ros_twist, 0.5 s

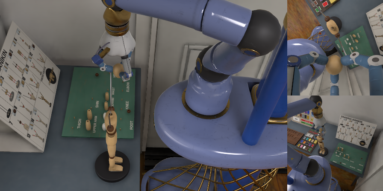R 346 67 423, -1 0 -100, 48 -88 0, 28, tips 0 -24 132, 18 10 132, -19 10 132. Base. Camera 315 808 1160, -4 -66 -75, -100 1 5

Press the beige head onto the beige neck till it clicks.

twist: {linear: {x: 0.033, y: 0.092, z: -0.101}, angular: {x: 0.00, y: 0.00, z: 0.00}}
gripper: {position: 0.013}
thumb: {thumb_x: 0.000, thumb_y: 0.000, thumb_z: 0.000}
index: {index_x: 0.002, index_y: -0.003, index_z: 0.000}
middle: {middle_x: 0.000, middle_y: 0.000, middle_z: 0.000}
cmd_vel: {linear: {x: 0.000, y: 0.000}, angular: {z: 0.000}}
